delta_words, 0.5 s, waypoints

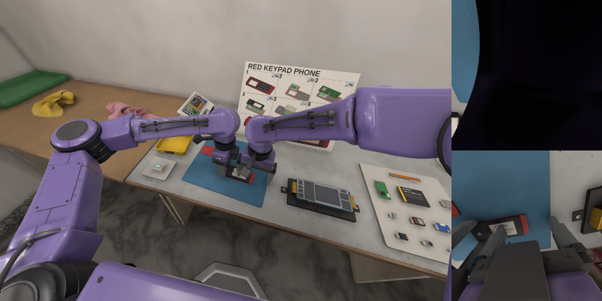R 100 478 311, 1 100 0, 94 -1 -35, 93. L -5 482 350, 0 100 -1, -35 -1 -94, 48. Base. Head 11 48. Camera 505, 0 74 67, 100 0 0

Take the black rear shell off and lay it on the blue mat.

R down 15 near 1 tipnear 1 tipright 3 open 1 L left 1 up 13 away 3 tipaway 0 close 10 B500500500 E499500
